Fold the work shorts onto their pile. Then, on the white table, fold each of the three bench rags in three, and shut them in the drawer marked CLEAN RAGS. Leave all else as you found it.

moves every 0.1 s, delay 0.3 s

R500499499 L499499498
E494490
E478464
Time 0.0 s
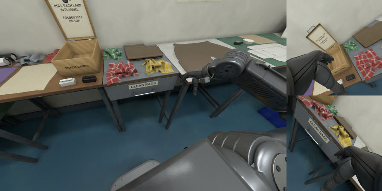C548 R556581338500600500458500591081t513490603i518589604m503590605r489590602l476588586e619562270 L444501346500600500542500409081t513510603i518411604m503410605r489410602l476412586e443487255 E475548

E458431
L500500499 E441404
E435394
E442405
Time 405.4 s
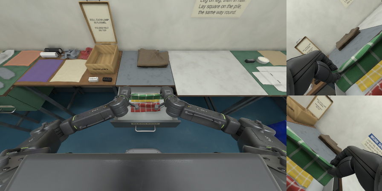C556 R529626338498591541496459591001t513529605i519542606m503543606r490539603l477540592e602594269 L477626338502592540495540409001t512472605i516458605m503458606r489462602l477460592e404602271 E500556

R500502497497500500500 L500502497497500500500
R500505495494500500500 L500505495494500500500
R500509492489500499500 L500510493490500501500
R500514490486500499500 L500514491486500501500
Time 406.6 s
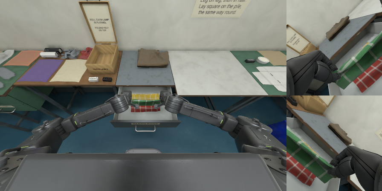C556 R530636331499599511496489599001t513529606i519542606m503543606r490539603l477540592e600594272 L477636332501599511494511401001t512472605i516458605m503458606r489462602l477460592e405599275 E500556

R500529488482500499500 L500529488482500501500e505494512
R500531489483500499500e493500509 L500531489482500501500e505492514
R500532490485500499500e493497511 L500532490485500501500e506492513
R500533491487500499500e493499509 L500533491487500501500e506493512
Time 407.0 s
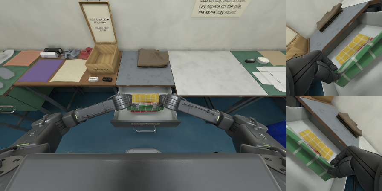C556 R529645327500600490496510599001t513529606i519542606m503543606r490539603l477540592e598596273 L477645328500600490494490401001t512472605i516458605m503458606r489462602l477460592e406597279 E500556

R500534491489500500500e491503505 L499534491489500501500e507495511
R500535491490500500500 L499535492490500500500e508499508
R500531493492500500500 L499530493492500500500i500510496
R500524495494500500500 L500524495494500500500
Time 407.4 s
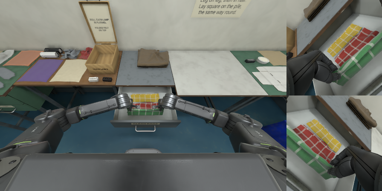C556 R529655324501596474496526596000t513529606i519542606m503543606r490539603l477540592e595596276 L477656324498596474494474404001t512472605i516458605m503458606r489462602l477460592e407595282 E500556

R500515497496500499500 L500515497
L500507498498500500500
hold
R500500499500500500500
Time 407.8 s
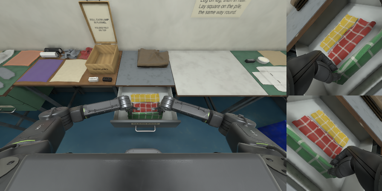C556 R529665321501594465496535594000t513529606i519542606m503543606r490539603l477540592e593598276 L477665322498594465494465406001t512472605i516458605m503458606r489462602l477460592e410596283 E500556

hold
L500500499
hold
hold
hold
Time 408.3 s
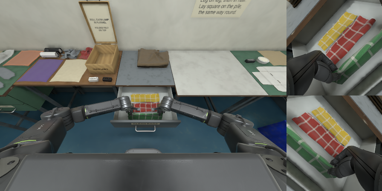C556 R529666321502593464496536593000t513529606i519542606m503543606r490539603l477540592e592598276 L477666322498593464494464407001t512472605i516458605m503458606r489462602l477460592e410596283 E500556

L500500499
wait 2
R500501496499500500500 L500501496499500500500
R501503493498500500500 L500503493498500501500
R501506490496500500500 L500506490496500501500
R501509489494500500500 L500509489494500501500
R501513491 L500512491
R500515494 L500514494496500500500
